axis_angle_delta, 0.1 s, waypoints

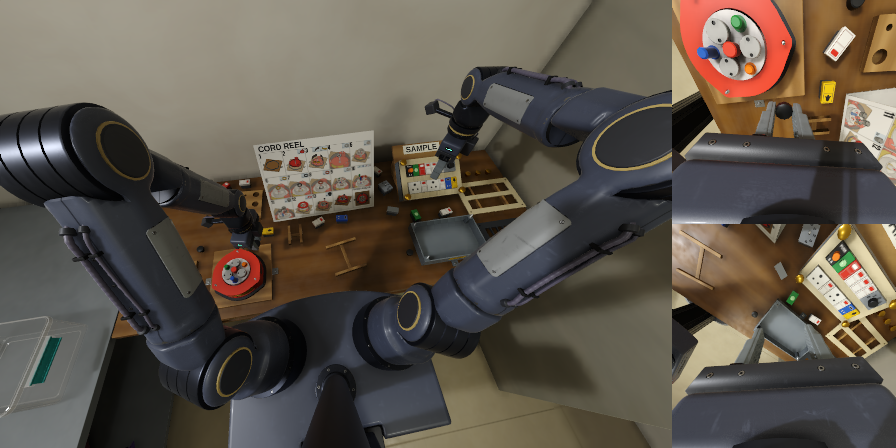R 442 -379 1115, 0 0 -100, 71 -71 0, 58. L 390 197 919, 0 0 -100, 98 -20 0, 23. Base. Camera 39 -12 1588, 49 -8 -87, -16 -99 0

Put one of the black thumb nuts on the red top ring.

right position: 0.0 0.0 0.1; rotation: -0.29 0.74 0.61 0.5
left position: 0.5 5.7 0.8; rotation: 0.03 0.00 1.00 8.6; gripper: 1.2
base: 0.0 0.0 0.0
